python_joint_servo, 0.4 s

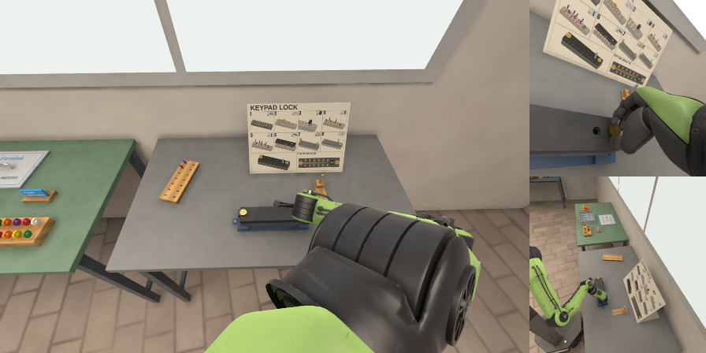R joints -31 45 113 -77 95, 287 -442 75, 0 -1 -100, 35 -94 1, 15, tips 11 30 123, 24 62 125, 7 59 124, -10 40 61. Torso joints 887. Base. Head -46 52. Camera 103 -54 786, 43 -45 -78, -72 -70 0
arm.servo_j([-0.540, 0.781, 1.977, -1.343, 1.658])
arm.gripper.move(0.015)
arm.move_thumb(0.011, 0.030, 0.123)
arm.move_index(0.024, 0.062, 0.125)
arm.move_middle(0.007, 0.059, 0.124)
arm.move_ring(-0.010, 0.040, 0.061)
torso.move(0.887)
base.move(0.000, 0.000, 0.000)
head.move(-0.799, 0.900)

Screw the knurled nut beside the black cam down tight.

arm.servo_j([-0.352, 0.660, 1.908, -1.688, 1.858])
arm.gripper.move(0.000)
arm.move_thumb(0.020, 0.054, 0.116)
arm.move_index(0.022, 0.050, 0.121)
arm.move_middle(0.006, 0.051, 0.121)
arm.move_ring(-0.010, 0.041, 0.057)
